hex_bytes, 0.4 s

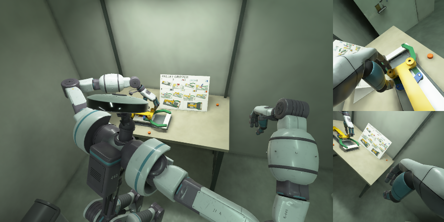R 411 691 613, -1 100 0, -1 0 100, 28, tips 22 33 153, 34 82 155, 9 82 154. L -181 972 1131, 0 100 0, -97 0 25, 36, tips 21 -31 153, 34 -91 155, 9 -85 154. Base. Camera 1075, -4 67 74, 100 6 0

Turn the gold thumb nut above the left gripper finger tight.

800800800800800800C2080080080080080080080080080099282D801800800800D328008008007F98218018008008007FC800801
